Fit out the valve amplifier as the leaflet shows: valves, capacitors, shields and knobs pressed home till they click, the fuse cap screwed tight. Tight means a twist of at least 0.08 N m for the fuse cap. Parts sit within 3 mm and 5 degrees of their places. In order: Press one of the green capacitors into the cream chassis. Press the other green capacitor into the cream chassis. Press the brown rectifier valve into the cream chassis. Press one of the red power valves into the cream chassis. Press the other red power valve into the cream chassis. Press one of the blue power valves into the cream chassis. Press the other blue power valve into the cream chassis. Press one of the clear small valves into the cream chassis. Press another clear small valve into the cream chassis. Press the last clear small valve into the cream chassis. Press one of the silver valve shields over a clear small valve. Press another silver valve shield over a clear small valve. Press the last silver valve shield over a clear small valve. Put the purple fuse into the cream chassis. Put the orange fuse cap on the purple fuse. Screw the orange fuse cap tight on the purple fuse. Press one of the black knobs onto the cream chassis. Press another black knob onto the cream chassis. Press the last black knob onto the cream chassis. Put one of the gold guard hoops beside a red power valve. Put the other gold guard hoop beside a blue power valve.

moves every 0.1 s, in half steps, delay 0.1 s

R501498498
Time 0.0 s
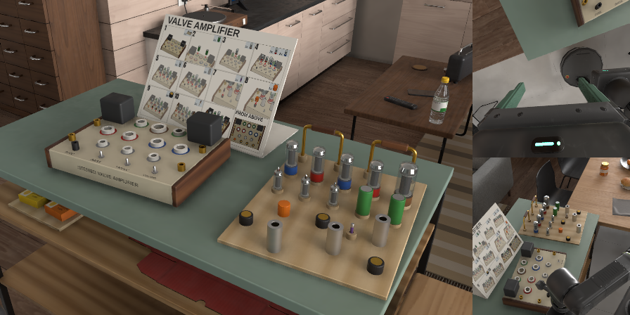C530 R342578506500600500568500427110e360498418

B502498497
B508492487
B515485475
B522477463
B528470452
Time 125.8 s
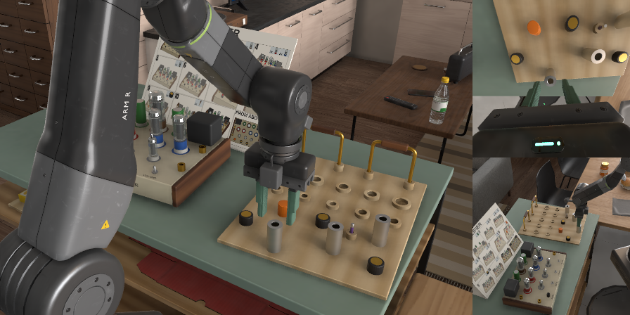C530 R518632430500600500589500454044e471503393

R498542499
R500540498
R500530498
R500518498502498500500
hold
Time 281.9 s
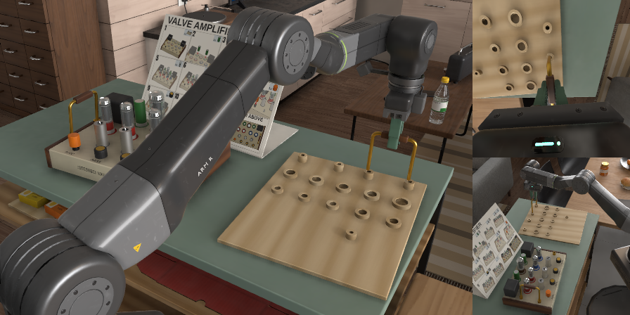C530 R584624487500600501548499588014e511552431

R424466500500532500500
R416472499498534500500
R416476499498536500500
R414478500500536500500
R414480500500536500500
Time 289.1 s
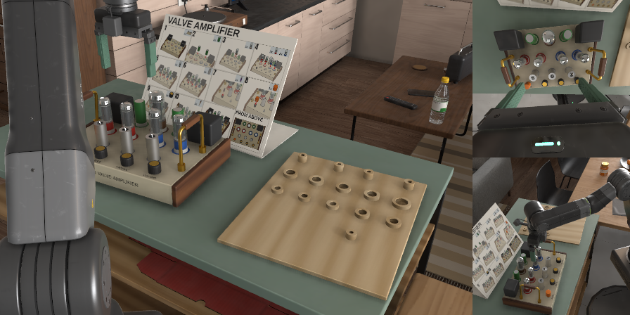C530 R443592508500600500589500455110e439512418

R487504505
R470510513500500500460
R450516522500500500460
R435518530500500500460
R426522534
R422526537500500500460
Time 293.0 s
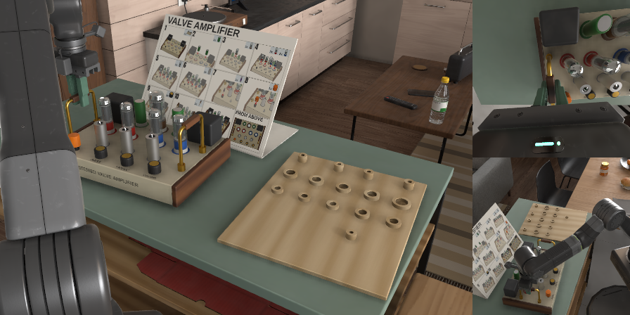C530 R409619525501600500589499455014e421532437

hold
hold
hold
R501500498
hold
hold
R502500500500500502510
R502500500500500502505
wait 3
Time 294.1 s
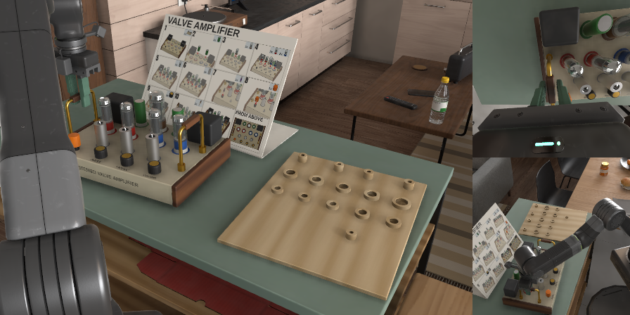C530 R408619525500600500589500455024e421532437

hold
R503488497
R501470498
R501454498
R503448497
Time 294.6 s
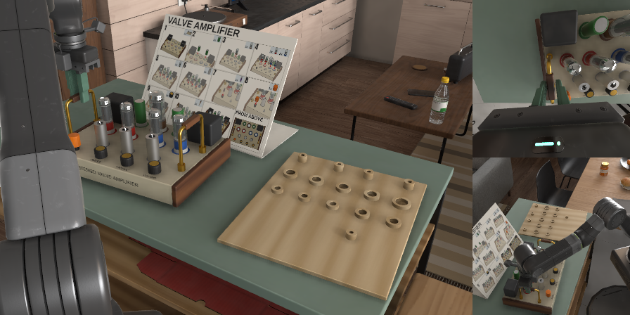C530 R408613525500600500589500455019e421531436

R516446490
R537444481
R561444469500500500540
R580446463500500500540
R586450457500500500540
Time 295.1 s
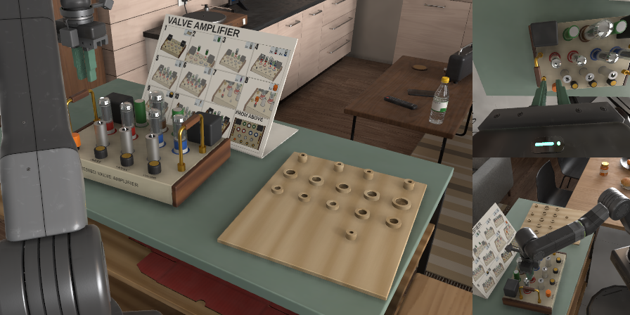C530 R420599519500600501589500455019e428521428

R588454456500500500540
R582462458498500499540
R574474464498500499540
R557490472500500500540
R537504481500500500540
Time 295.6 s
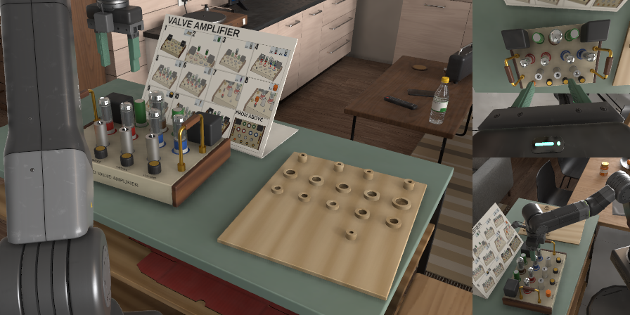C530 R440590510500600500589500455080e437514420

R518510490500500500520
hold
hold
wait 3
R499500496
hold
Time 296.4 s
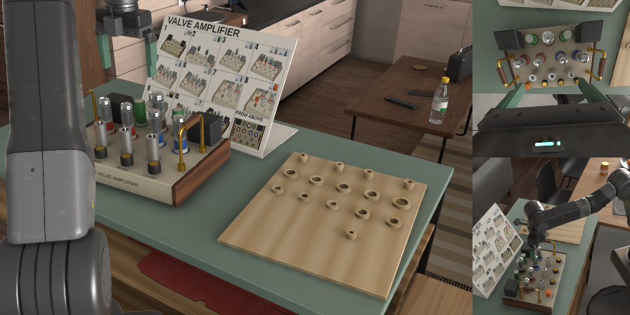C530 R443592508500600500589500455110e439512418

hold
hold
hold
hold
hold
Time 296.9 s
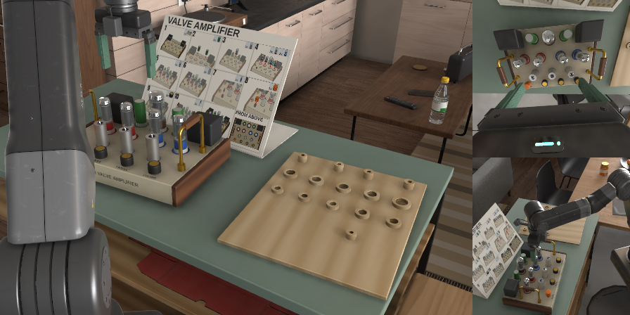C530 R443592508500600500589500455110e439512418

hold
hold
hold
hold
hold
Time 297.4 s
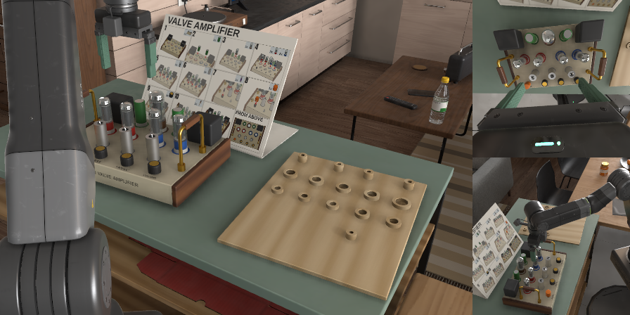C530 R443592508500600500589500455110e439512418

done
